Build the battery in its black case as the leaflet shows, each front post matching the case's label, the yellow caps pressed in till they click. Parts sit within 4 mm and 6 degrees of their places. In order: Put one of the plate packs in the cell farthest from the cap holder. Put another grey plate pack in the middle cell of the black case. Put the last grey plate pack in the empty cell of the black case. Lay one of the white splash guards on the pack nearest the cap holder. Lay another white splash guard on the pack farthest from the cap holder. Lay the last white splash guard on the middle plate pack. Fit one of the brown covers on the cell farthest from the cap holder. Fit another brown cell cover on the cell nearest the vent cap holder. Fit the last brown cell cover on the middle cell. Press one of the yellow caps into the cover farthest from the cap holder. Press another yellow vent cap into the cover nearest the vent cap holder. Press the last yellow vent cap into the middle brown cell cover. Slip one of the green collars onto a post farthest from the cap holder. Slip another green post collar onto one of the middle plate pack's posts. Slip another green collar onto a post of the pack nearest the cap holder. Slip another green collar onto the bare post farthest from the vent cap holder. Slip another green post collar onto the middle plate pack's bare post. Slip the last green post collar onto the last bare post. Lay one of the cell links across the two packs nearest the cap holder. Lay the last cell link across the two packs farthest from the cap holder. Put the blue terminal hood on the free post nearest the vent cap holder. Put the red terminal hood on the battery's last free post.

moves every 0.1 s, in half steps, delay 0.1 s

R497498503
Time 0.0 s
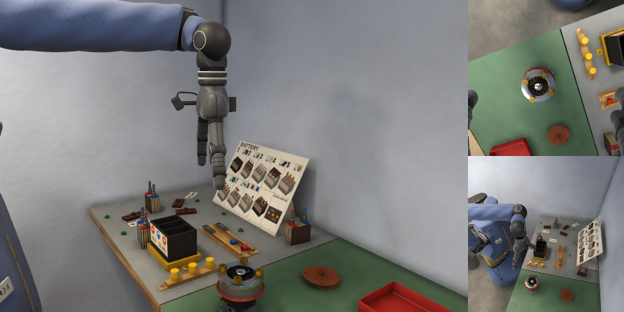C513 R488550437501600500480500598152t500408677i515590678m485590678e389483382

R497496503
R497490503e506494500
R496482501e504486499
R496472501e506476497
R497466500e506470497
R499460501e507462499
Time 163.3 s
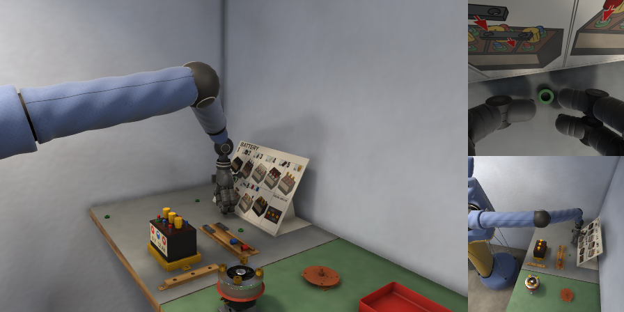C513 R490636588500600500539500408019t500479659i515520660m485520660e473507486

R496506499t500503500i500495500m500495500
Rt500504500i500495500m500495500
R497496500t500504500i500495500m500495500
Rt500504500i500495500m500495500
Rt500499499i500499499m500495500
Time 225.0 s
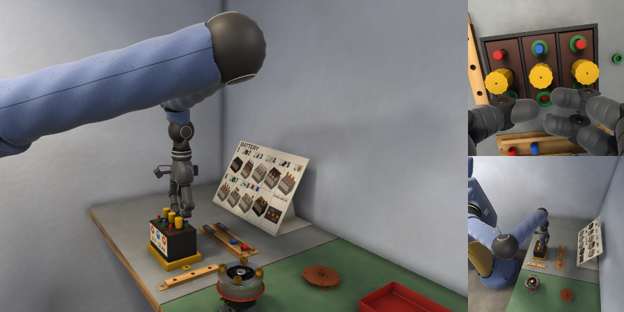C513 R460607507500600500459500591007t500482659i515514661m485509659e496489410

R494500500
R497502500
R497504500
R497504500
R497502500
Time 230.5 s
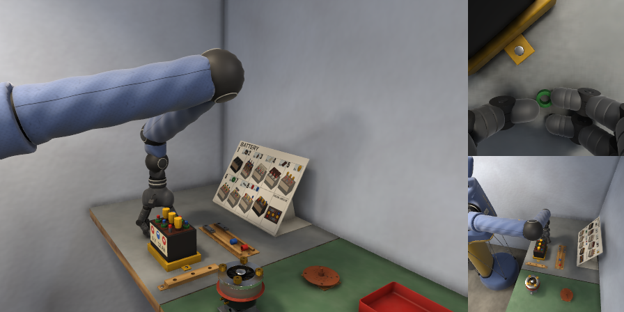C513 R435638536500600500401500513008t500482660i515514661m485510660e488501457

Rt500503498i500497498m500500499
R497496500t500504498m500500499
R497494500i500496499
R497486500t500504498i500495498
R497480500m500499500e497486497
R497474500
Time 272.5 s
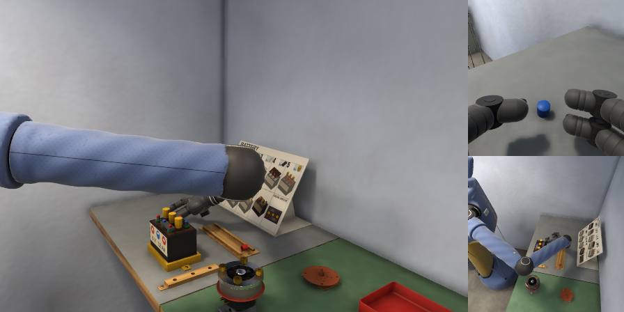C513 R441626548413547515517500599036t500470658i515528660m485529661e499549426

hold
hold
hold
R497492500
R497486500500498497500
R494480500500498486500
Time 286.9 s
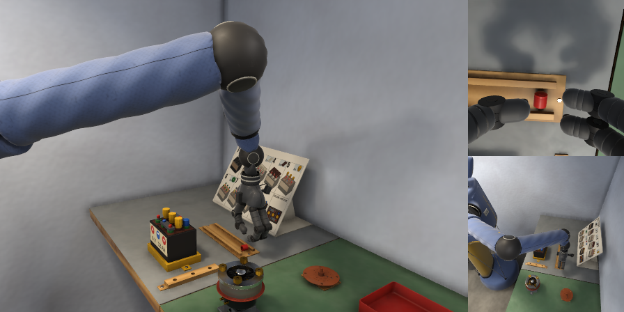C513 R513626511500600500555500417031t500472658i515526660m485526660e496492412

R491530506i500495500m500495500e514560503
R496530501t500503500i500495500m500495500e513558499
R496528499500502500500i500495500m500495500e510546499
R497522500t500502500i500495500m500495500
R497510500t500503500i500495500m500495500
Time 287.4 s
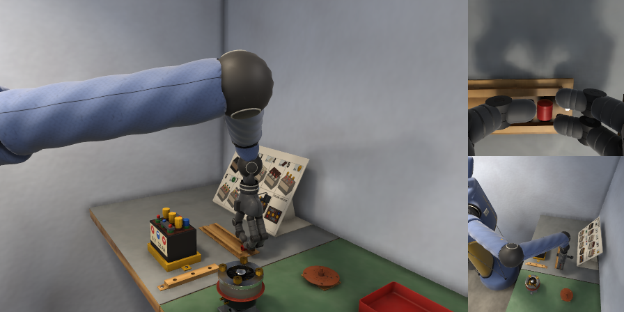C513 R512634512500600500549500413017t500479659i515518660m485518660e499504412

Rt500504500i500495500m500495500
Rt500504500i500495500m500495500
Rt500504500i500495500m500495500
R497498500t500499500i500495500m500500499
Ri500495500m500500499
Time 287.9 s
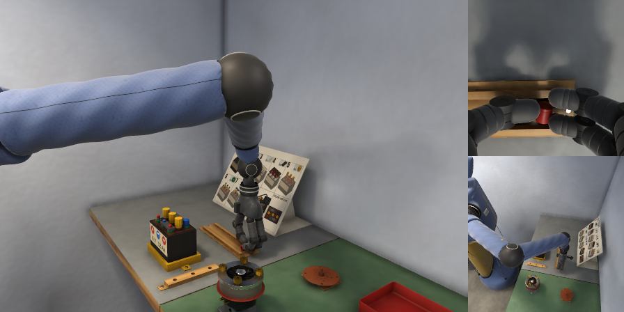C513 R512634512500600500549500413008t500482659i515511660m485514661e499505412

Rt500502499i500500499m500498499
Rt500505498i500500499m500496499
R497494500i500500499
R497490500m500494498
R497486500
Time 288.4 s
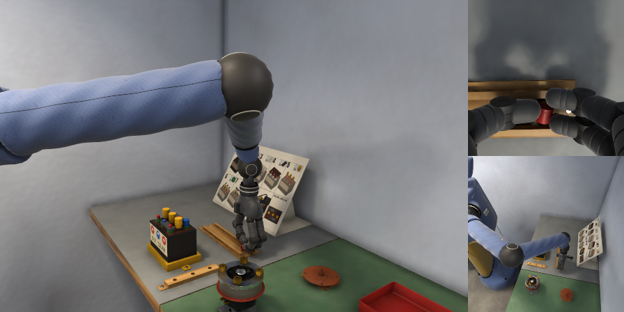C513 R512634512500600500549500413006t500483659i515509659m485514661e499505412

R497484500t500503499i500499500
R497478500t500503499
R497472500i500498500m500498500
R497470500t500502501i500499501m500498501
R497474500t500503501i500499501
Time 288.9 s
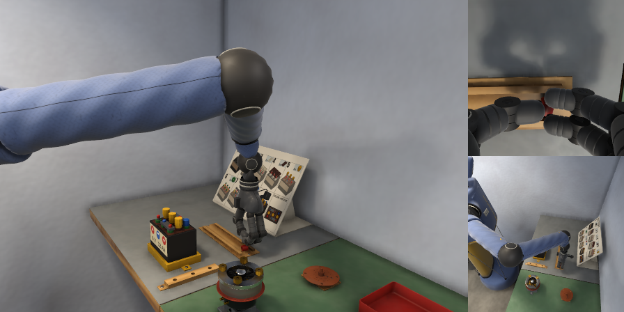C513 R512630512500600500549500413000t500487657i515507659m485508659e499503411

R497484500t500504501
Rt500500501
R499496499t500501499i500498499m500498499
Rt500502499i500497499m500497499
Rt500503498
Rt500502499i500498499
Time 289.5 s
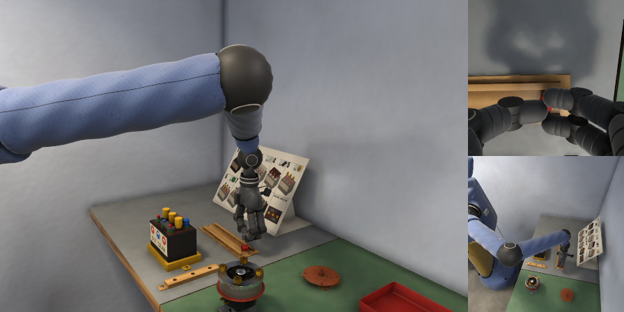C513 R512627512500600500549500413000t500490658i515506659m485506659e499502410

Rt500500499i500501500m500501500
R497494500t500492501i500509501m500509501
R497490500t500484502i500516501m500516501
R497490500t500482503i500520501m500519501
R497490500t500488501m500514500
R497492500t500494500i500508500
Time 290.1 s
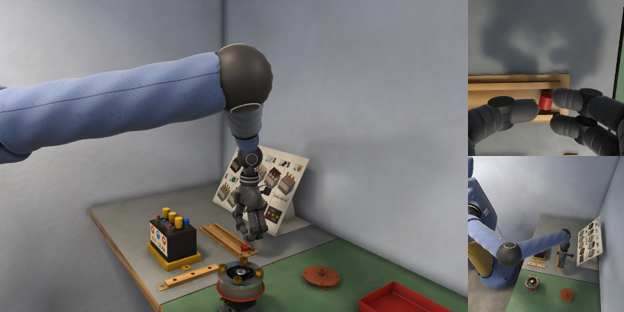C513 R512626512500600500549500413024t500475660i515521660m485521660e499501410

R497492500t500498499
R497492500
hold
R499492501
hold
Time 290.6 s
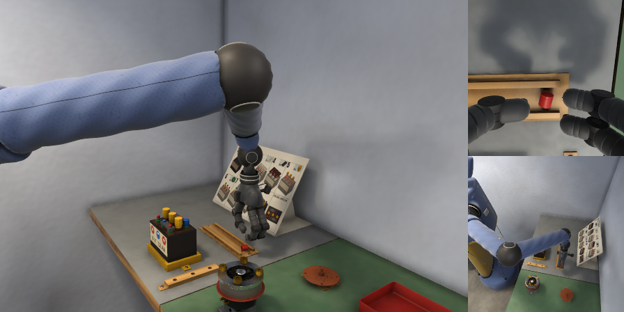C513 R512625512500600500549500413032t500472659i515526660m485526660e499501410

hold
hold
R496492499500496500500t500498500i500502500m500502500
R493490496500492500500
R487494490500478500500m500502500
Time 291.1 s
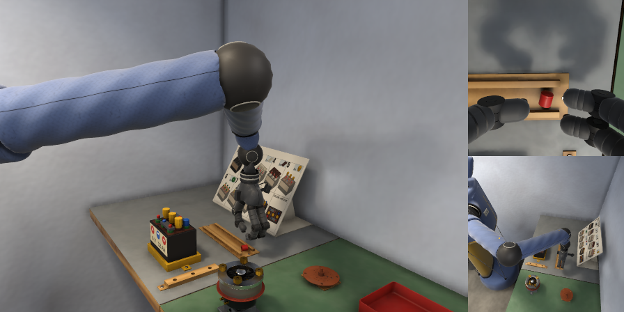C513 R512624512500600500551500414034t500471659i515527660m485527660e499501410

R483504486500464500500
R480512486500462500500
R483514488500470500500
R490510493500482500500
hold
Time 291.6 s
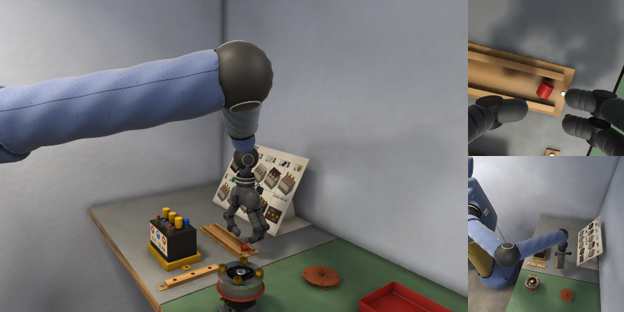C513 R509627509500600500571500430036t500470659i515528660m485528660e499501408

hold
hold
R497490500500502500500t500502500i500499500m500499500
R497486500500506500500t500504499i500497499m500498499
R501484504500516500500t500502500i500499500m500499500
R507486507500528500500t500503499i500497499m500498499e500500508
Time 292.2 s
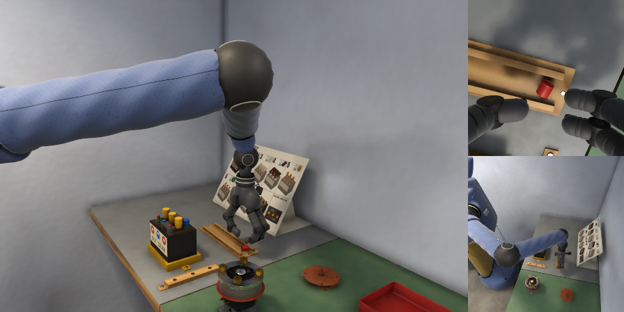C513 R509626509500600500571500430034t500472659i515527660m485528660e499500407

R511490509499540499500t500499500i500500501m500499500
R513494510499546499500i500500501
R511498509499538499500i500501500m500500501
R506500506501526499500
R501498501501512499500
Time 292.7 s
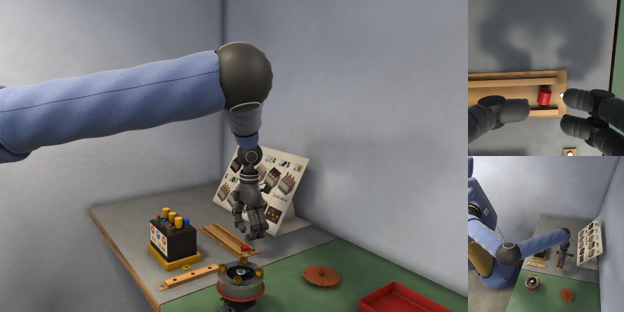C513 R512625511500600499545500411032t500472658i515526661m485526660e499501409

hold
hold
hold
R496512501500506500500t500504500i500496500m500496500
R496526501500510500500t500505500i500495500m500495500
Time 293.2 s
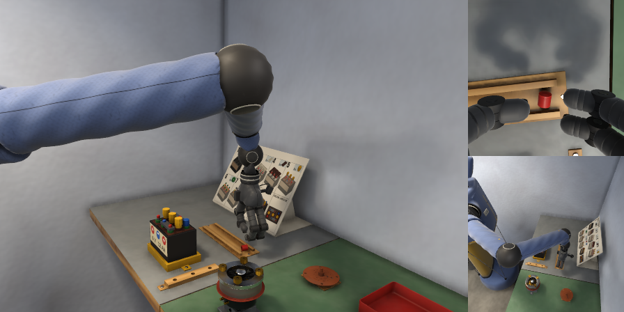C513 R512625511500600500540500408032t500472658i515527660m485527660e499502409

R496536501500508500500i500495500m500495500
R497534500t500503500i500495500m500495500
R496528499t500502500i500495500m500495500
R497520497t500503500i500495500m500495500
R496510499t500503500i500495500m500495500e500504508
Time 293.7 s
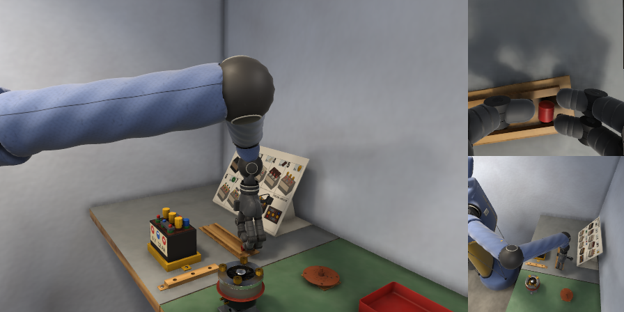C513 R512634511500600500536500407019t500477658i515519660m485519660e500506411

R497502500t500504500i500495500m500495500e500502506
Rt500504500i500495500m500495500
Rt500504500i500495500m500495500
Rt500499500i500495500m500499500
Ri500495500
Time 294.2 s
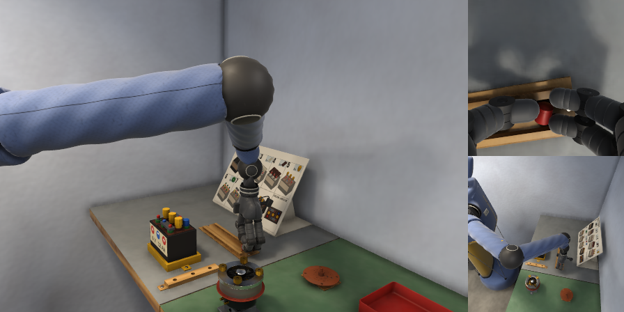C513 R512635511500600500536500407009t500482659i515512660m485514661e500507411

Rt500501499i500500499m500498499
Rt500504498i500500499m500497498
Rt500506498i500499499m500496498
Rt500505498m500495498
R497494500
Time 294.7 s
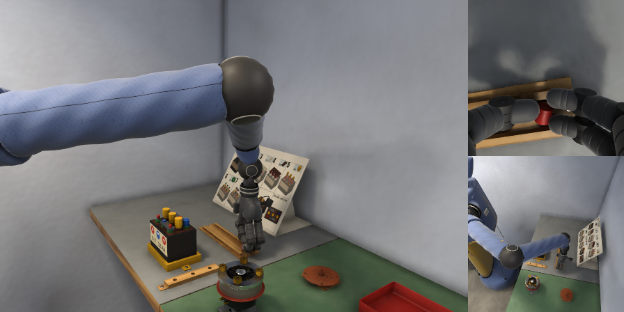C513 R512635511500600500536500407007t500482659i515509659m485514661e500507411

R497490500m500494497
R497486500
R497484500
R497480500
R497476500
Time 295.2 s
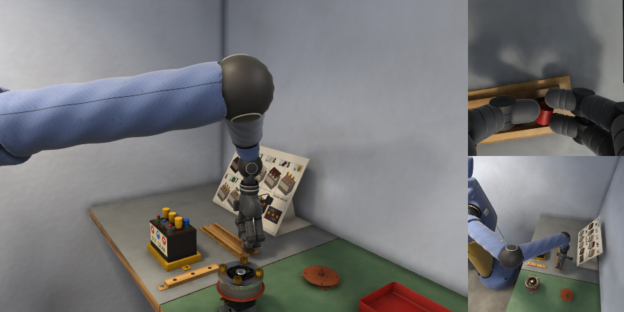C513 R512633511500600500536500407007t500482659i515508659m485514661e500506411

R497470500
R497470500
R497480500
hold
hold
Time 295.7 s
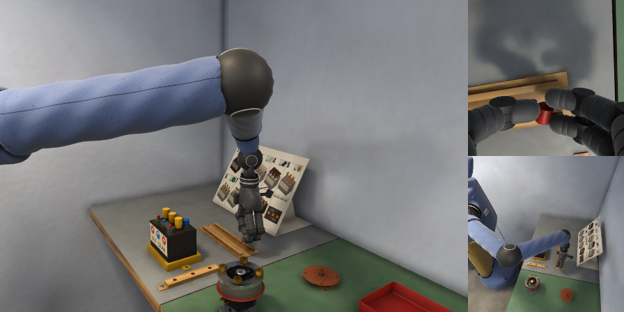C513 R512628511500600500536500407007t500482659i515508659m485514661e499503409

hold
R497496500
R494494506501500499500
R488494517506498494500
R478496538510494487500
R467494563517490480500e498498516
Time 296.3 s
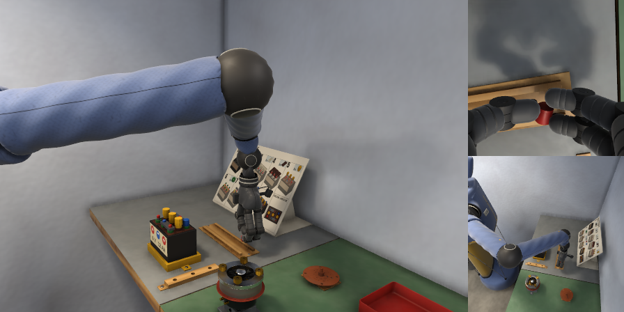C513 R511627513501600502536501407007t500482659i515508659m485514661e499503410

R455492586522486473500
R449492600527484468500
R445494607530484465500
R445494610529484464500e495508561
R443494611527484462500e491504576
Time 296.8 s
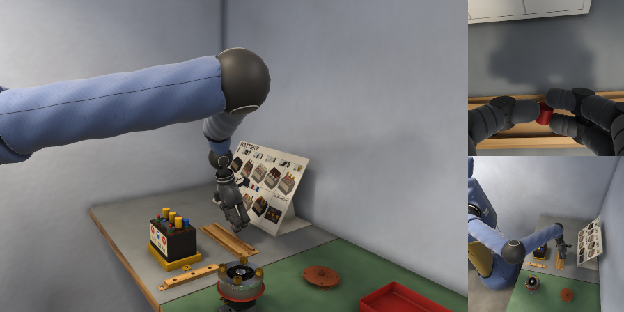C513 R501627535523595522548508413007t500482659i515508659m485514661e499503418

R443498611526486461500
R445500610526486461500
R445502612527486459500
R446504611526486458500e472528611
R446504611525488456500
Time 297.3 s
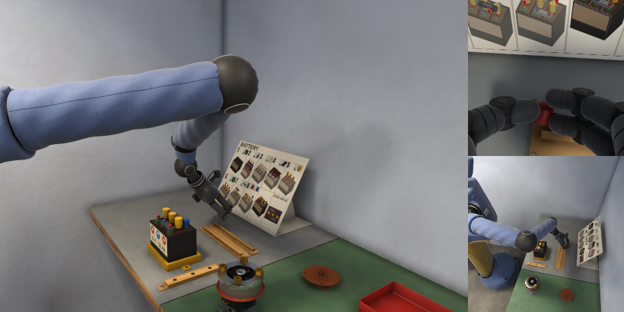C513 R488626565548575545561508422007t500482659i515508659m485514661e494506442

R449506603520490461500
R456510584517492466500e472564577
R470512558513494476500e487566541
R484512529509496486500e497548520
R493510513e497518511
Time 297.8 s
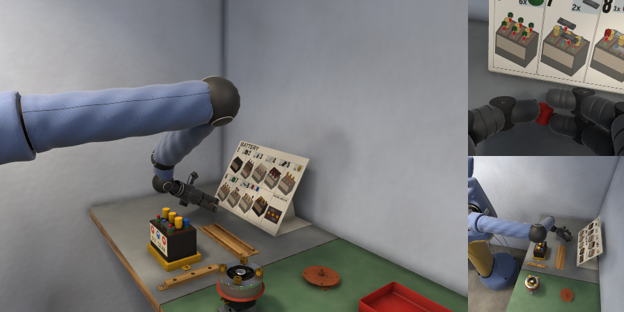C513 R478629588562550560569500427007t500482659i515508659m485514661e487518466

R494514503503498497500e498508510
R496514501e497502508
R497514500
R497508500
R496506499
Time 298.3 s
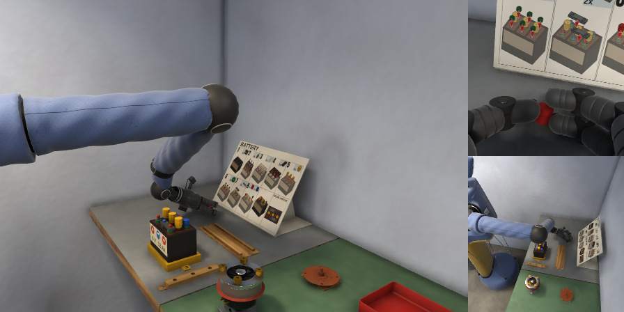C513 R477632590563547562570500428007t500482659i515508659m485514661e486521469

Rt500503499m500493496
hold
hold
R497500500
hold
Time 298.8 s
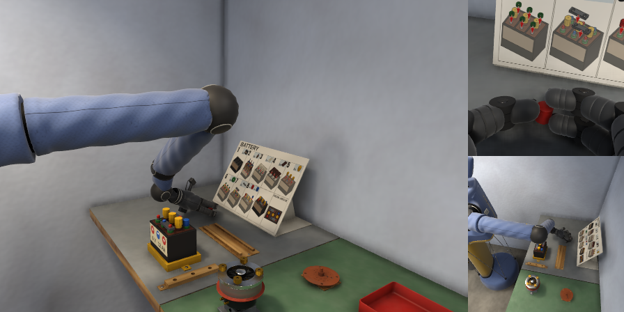C513 R477634590563547562570500428007t500482659i515508659m485514661e486521469

hold
R499500499
hold
hold
R497498500t500502499m500497499
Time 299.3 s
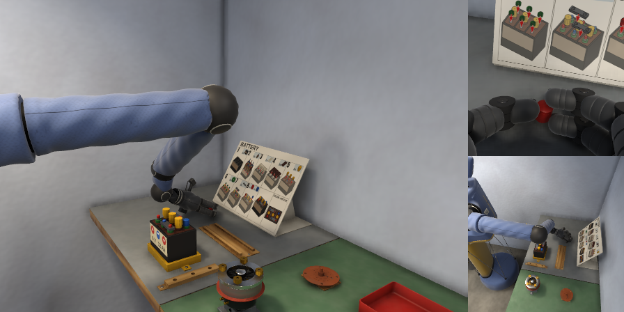C513 R477634590563547562570500428007t500482659i515508659m485514661e486521469

Rt500501500m500500501
Rt500498500i500502500m500502500
Rt500497500i500503500m500503500
Rt500495500i500505500m500505500
Rt500493499i500512500m500510500
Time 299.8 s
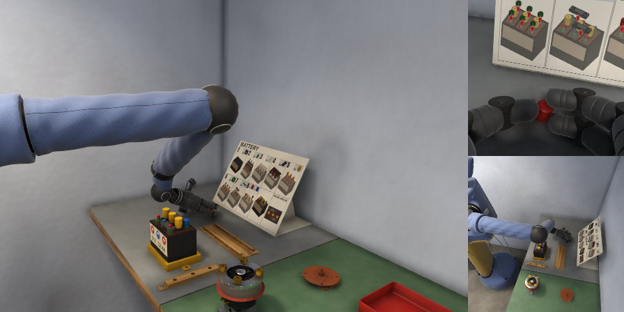C513 R477634590563547562570500428009t500480660i515509659m485514660e486521469

Rt500489501i500517501m500517500
Rt500493500m500517500
Rt500496500i500509501m500514500
Rm500509500
Rt500500499
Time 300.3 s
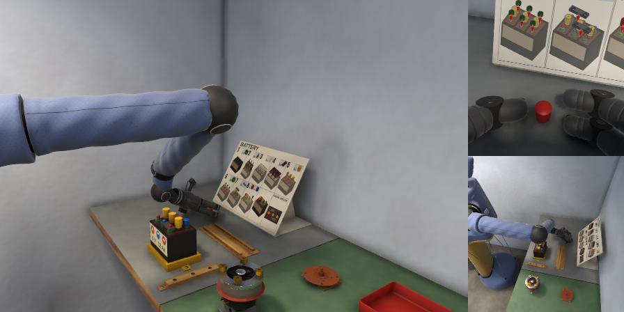C513 R477634590563547562570500428037t500470659i515527660m485531659e486521469

Ri500501500m500502501
Rm500500501
Rm500498501
Rm500497501
R497498500m500496501
R494494497m500496501
R490486493m500495501
R483474488m500496500
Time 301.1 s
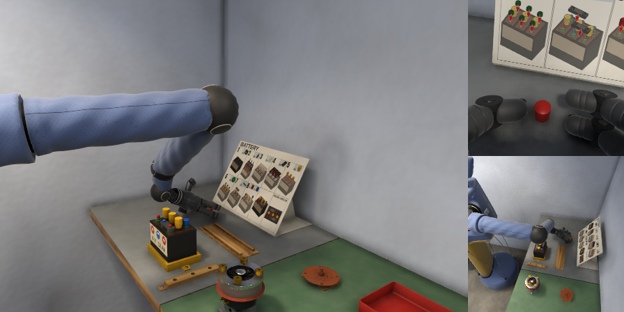C513 R476634590563547562570500428038t500470658i515528660m485531661e486521469

R478462483
R478462483m500499499
R482468484
R487480490
hold
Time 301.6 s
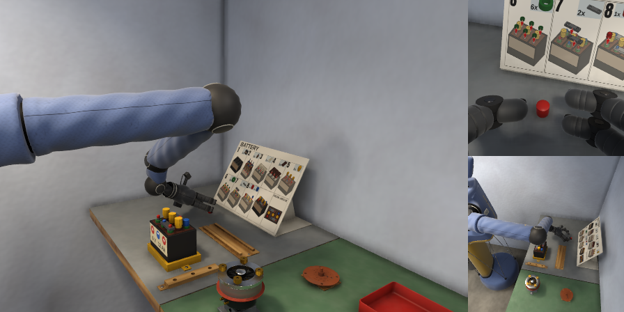C513 R472626586563547562570500429036t500470658i515528660m485528660e487520466

hold
hold
R497496500
R497492500
R497488500
R497484500496502507500
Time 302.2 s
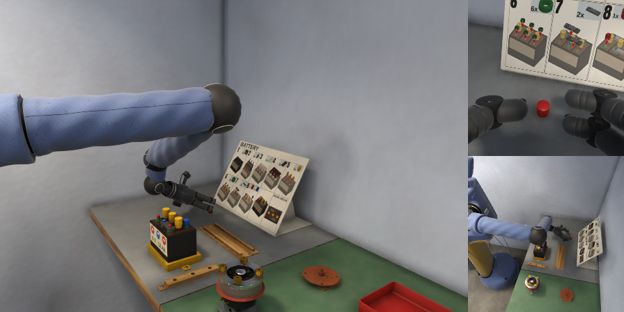C513 R472625586563547562570500428036t500470658i515528660m485528660e487520466

R499482501491504517500
R500484506485508528500
R503492509478510538500
R504498510474512545500
R504502510473514546500
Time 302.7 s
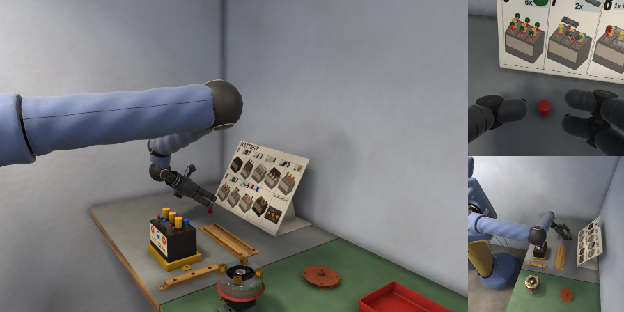C513 R473623587553567551565506424036t500470658i515528660m485528660e488517463

R504504510471516548500
R504504510470516546500
R504502510468516545500
R504504510467518543500
R504506510467518541500e464504566
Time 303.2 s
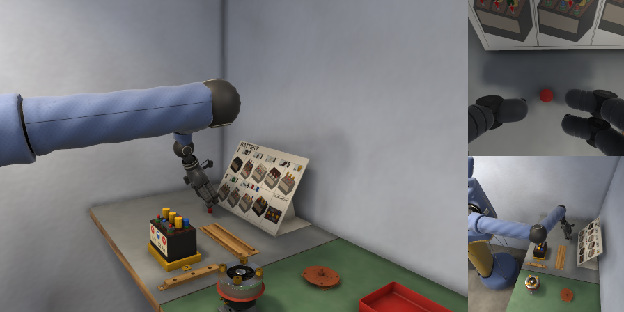C513 R474626588528592527552509415036t500470658i515528660m485528660e486517467

R504506510468518536500e451480579
R503500509474514528500e450472574
R500498506483510520500e461484555
R501498501490506510500
hold
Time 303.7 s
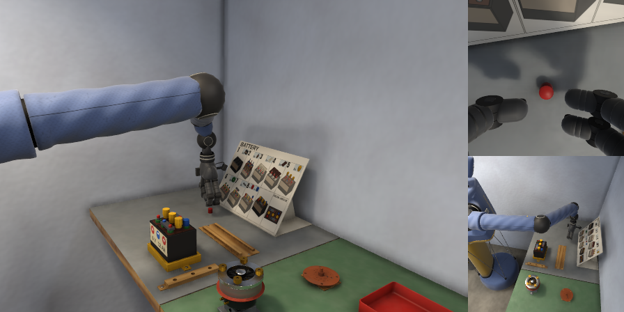C513 R475628590500600501537501407036t500470658i515528660m485528660e475513484

hold
R496498499
hold
hold
R496508499t500504500i500496500m500496500e496504507
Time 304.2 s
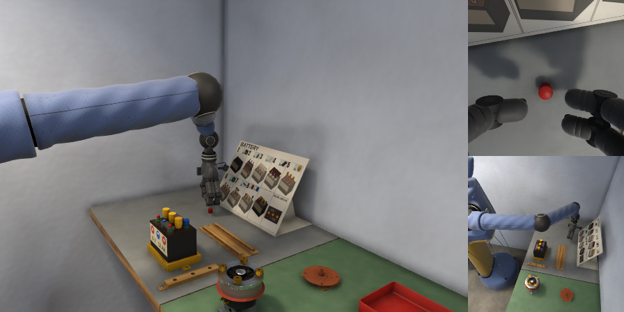C513 R475628590500600500537500407036t500470658i515528660m485528660e475513485

R494520500t500505500i500495500m500495500e493502510
R494528500i500495500e490498513
R496532499t500503500i500495500m500495500
R496526499t500502500i500495500m500495500
R497520497t500503500i500495500m500495500
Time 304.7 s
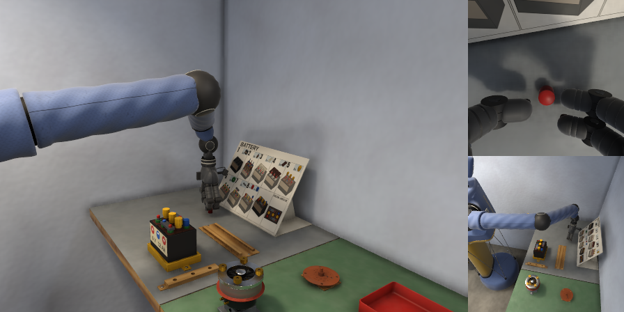C513 R475634590500600500537499407026t500475659i515523660m485523660e474513486

R499508499t500503500i500495500m500495500
Rt500504500i500495500m500495500
Rt500504500i500495500m500495500
Rt500504500i500495500m500495500
Rt500499500i500499500m500495500
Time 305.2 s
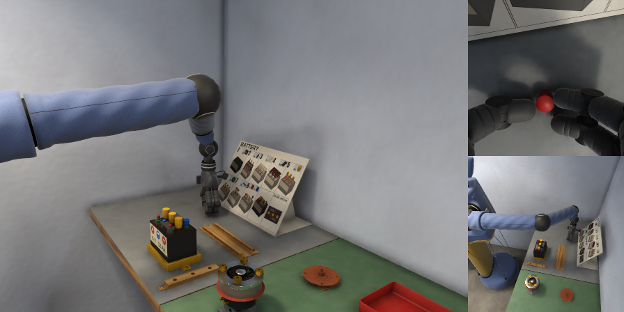C513 R475637590500600500537500407013t500479659i515516660m485515660e474515486

Ri500501499m500495500
R497498500i500501499m500495500
Rt500502499i500499499m500499500
R497496500t500504498i500497499m500500499
R497492500t500505498i500496499m500500499
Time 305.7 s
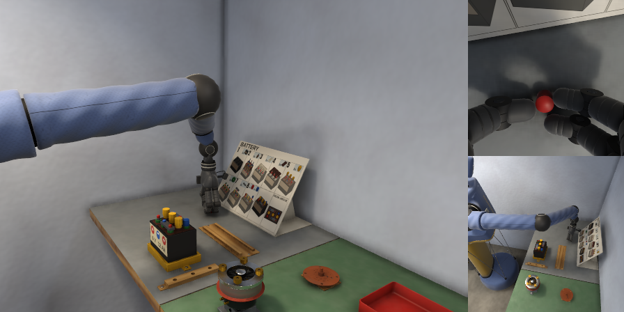C513 R475637590500600500537500407012t500478659i515516660m485509660e474515486

R497486500
R496480499i500496499
R496474499m500499500
R497472500
R497478500
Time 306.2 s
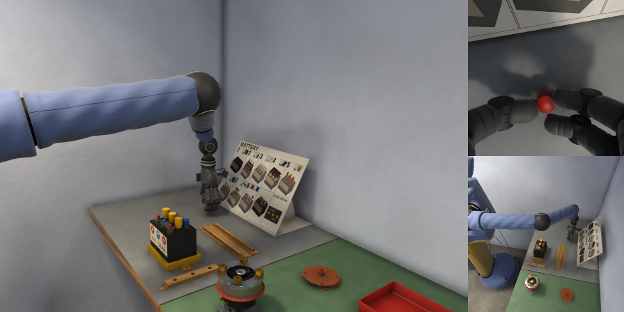C513 R474634590500600500537500407009t500481658i515515660m485509659e474513486

hold
hold
hold
R493492487500502500500
R486484472500504500500
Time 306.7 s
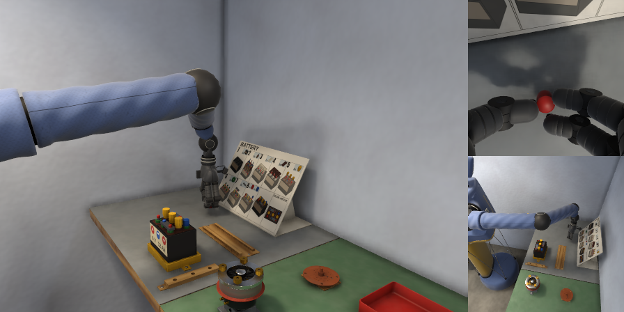C513 R474631590500600500537500407008t500481658i515515660m485508659e474511486

R475470446500510500500
R466460422500514500500
R459454403500518500500e536450423
R455450393499520501500e532440418
R449446390499520501500e532450413
